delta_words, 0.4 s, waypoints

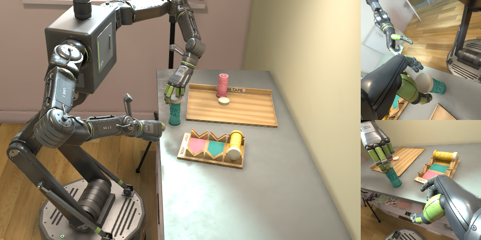R -58 989 1387, -6 70 71, 100 0 9, 43, tips 15 7 125, 15 86 125, 6 44 74, -10 40 66, -22 39 60. L 30 953 1576, 1 100 0, 59 0 81, 68, tips 15 -6 125, 24 -88 126, 6 -89 125, -10 -40 66, -21 -39 60. Base. Camera 1081, 3 56 83, 100 -5 0

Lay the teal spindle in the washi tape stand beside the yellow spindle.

R left 14 up 3 near 27 ccw 2t500499500m500500500r500500500l500500500 L right 1 up 8 near 1 tipaway 2 ccw 6 tipleft 6 close 1t501500500i500499500l500500500 B500500500
